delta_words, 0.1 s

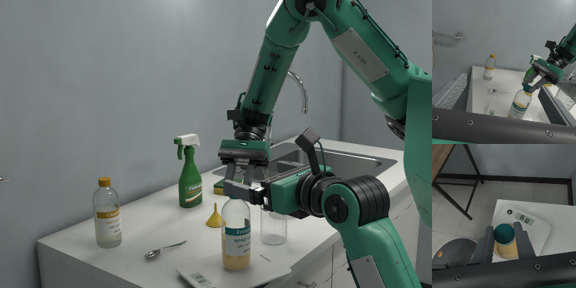R 36 395 1092, -25 68 -69, -94 1 35, 29. L 66 283 847, -59 7 81, 80 -8 59, 110. Camera 594, -1 26 97, 100 2 0

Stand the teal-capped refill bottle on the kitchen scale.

R right 1 down 4 tipaway 0 close 6 L right 1 up 1 tipaway 0
